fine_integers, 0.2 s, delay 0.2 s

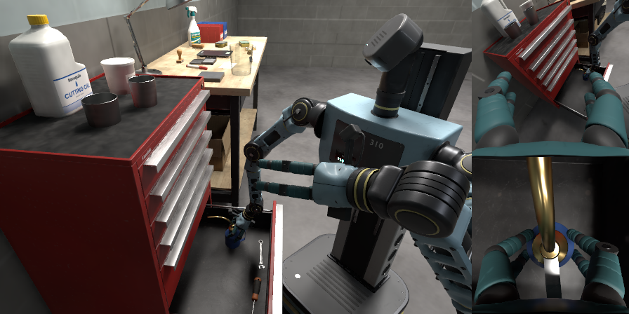R 205 -492 236, 38 -33 -87, -66 -75 0, 46, tips 19 -31 130, 19 32 131, -19 39 131, -19 -40 131. L 472 58 1004, 0 -92 -39, -91 17 -39, 112, tips 19 66 131, 19 -66 131, -19 -66 131, -19 66 131. Camera 800 333 1302, -51 -69 -52, -80 60 0
20464,-49237,23593,26826,-10177,7211,4636,1907,-3099,12993,1857,3157,13058,-1857,3936,13128,-1857,-3990,13120,47212,5846,100368,11926,-18724,12364,11170,1857,6612,13103,1857,-6616,13100,-1857,-6616,13100,-1857,6616,13100

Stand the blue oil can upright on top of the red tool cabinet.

20090,-48895,27818,26847,-10185,7186,2925,1862,-816,12352,1857,-540,11585,-1857,-362,11730,-1857,295,11821,47236,5758,100369,11921,-18731,12374,11170,1857,6612,13103,1857,-6616,13100,-1857,-6616,13100,-1857,6616,13100
